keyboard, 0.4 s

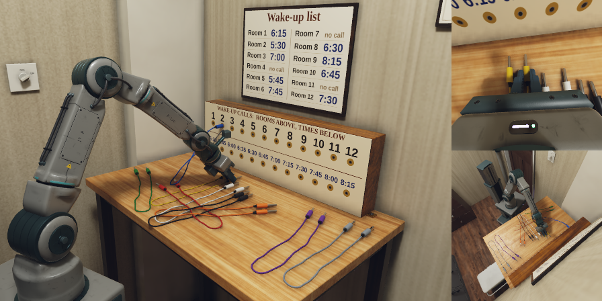R 25 482 1180, 50 76 42, 65 0 -76, 12. Camera 497, 0 31 95, 100 -2 0

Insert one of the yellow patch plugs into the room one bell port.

> a4 r24 w1 x12
